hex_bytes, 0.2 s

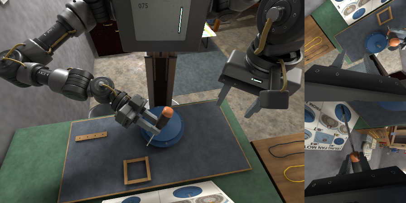R 0 431 210, 82 31 -49, 37 36 86, 26. L 179 296 194, 0 100 0, -84 0 54, 54. Base. Camera 672, -3 81 58, 100 4 0

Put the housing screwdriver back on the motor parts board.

93182776D71E96F57DFFF6E060586D80080080082B800800800
